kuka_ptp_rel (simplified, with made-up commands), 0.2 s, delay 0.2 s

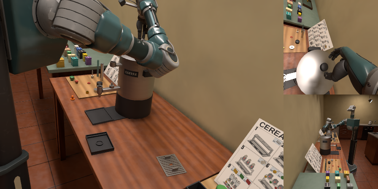R joints 61 21 -40 94 41 -94 23, 626 -34 417, 1 -1 -100, 93 36 1, 53, tips 15 13 124, 24 81 125, 6 81 125, -10 40 66, -21 39 60. Torso joints 809. Base. Camera -336 -552 656, 80 39 -45, 49 -86 12

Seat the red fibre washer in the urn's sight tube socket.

PTP_REL {A1 0.06, A2 -0.12, A3 -0.09, A4 -0.06, A5 -0.08, A6 -0.03, A7 0.06}
GRIP(52.9)
SET_base({forward 1.0, left 13.1, turn_left -0.71})
